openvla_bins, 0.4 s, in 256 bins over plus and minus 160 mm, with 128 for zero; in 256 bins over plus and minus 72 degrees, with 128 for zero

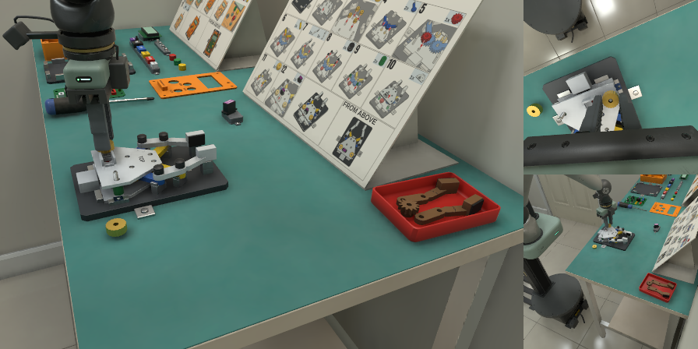R -229 -55 658, -3 85 52, -14 -52 84, 23. Camera 363, 3 -85 -52

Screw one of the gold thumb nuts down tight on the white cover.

127 128 128 126 200 172 0
